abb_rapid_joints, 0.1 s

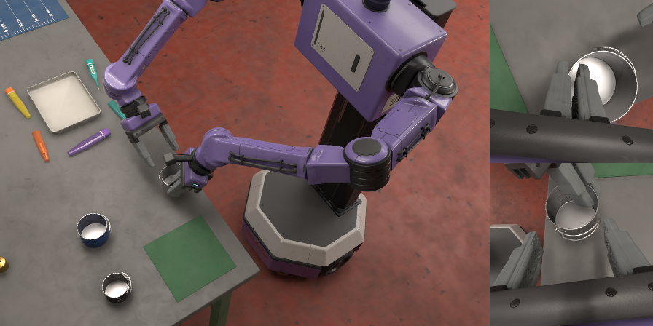R joints 110 6 17 56 53 -78 89, 619 -65 107, -12 71 -69, 99 16 0, 70. L joints 96 21 67 82 66 52 25, 631 17 65, 43 -25 -87, -51 -86 0, 10. Torso joints 771. Camera 959 623 1214, -38 -41 -83, -82 56 9
T_ROB_R: MoveAbsJ [110.1,6.0,17.1,55.7,52.6,-77.9,88.8], vmax, fine, tool0;
T_ROB_R: g_MoveTo 70.0;
T_ROB_L: MoveAbsJ [96.2,20.7,66.8,81.9,66.1,52.5,24.7], vmax, fine, tool0;
T_ROB_L: g_MoveTo 9.9;
Set_torso [770.5];

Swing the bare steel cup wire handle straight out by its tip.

T_ROB_R: MoveAbsJ [108.3,4.3,17.6,54.0,52.7,-76.6,88.9], vmax, fine, tool0;
T_ROB_L: MoveAbsJ [94.1,23.5,69.5,78.9,77.1,50.1,1.0], vmax, fine, tool0;
T_ROB_L: g_MoveTo 0.0;
